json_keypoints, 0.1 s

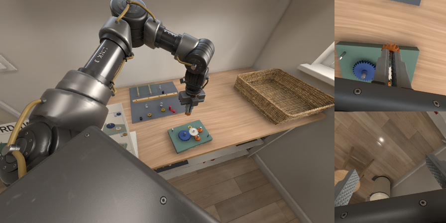R 402 -338 1071, -1 0 -100, 96 29 -1, 110. L 503 164 952, 0 1 -100, 72 -70 0, 6. Base. Head 33 49. Camera 115 43 1390, 55 36 -75, 55 -83 0
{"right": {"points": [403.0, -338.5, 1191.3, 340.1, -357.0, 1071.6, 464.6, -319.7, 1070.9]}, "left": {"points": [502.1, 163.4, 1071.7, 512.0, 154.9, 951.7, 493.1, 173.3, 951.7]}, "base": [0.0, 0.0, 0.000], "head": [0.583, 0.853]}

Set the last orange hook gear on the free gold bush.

{"right": {"points": [402.9, -339.0, 1191.0, 340.0, -357.5, 1071.4, 464.6, -320.2, 1070.7]}, "left": {"points": [474.6, 131.2, 1058.3, 480.2, 123.1, 938.3, 468.2, 139.7, 938.3]}}
